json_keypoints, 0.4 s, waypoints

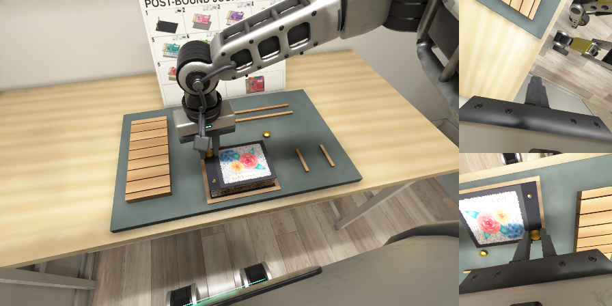R 396 -48 863, -1 0 -100, -2 100 0, 21. L 280 270 1001, 0 0 -100, -98 -21 0, 0. Base. Head -15 54. Camera 110 -19 1249, 56 -15 -81, -26 -96 0
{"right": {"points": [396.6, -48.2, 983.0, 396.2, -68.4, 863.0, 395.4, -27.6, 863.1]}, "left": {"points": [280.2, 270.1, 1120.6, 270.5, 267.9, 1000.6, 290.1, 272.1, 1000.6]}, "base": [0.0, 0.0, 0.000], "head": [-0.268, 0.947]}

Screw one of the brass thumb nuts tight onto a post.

{"right": {"points": [396.8, -47.6, 983.2, 387.4, -53.6, 863.3, 403.7, -41.9, 863.1]}, "left": {"points": [279.6, 269.6, 1120.4, 270.0, 267.4, 1000.4, 289.6, 271.5, 1000.4]}, "head": [-0.265, 0.947]}
